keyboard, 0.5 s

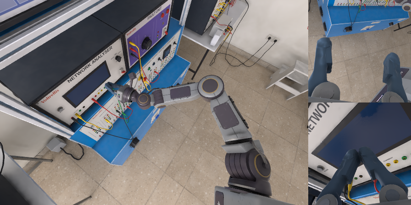R -164 539 337, -90 3 43, 39 48 79, 0. L -62 286 -265, -18 68 71, 85 -25 46, 72. Base. Camera 726, 7 90 43, 100 -7 0

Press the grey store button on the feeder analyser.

R> a62 f2 s88 i13 q8 l10
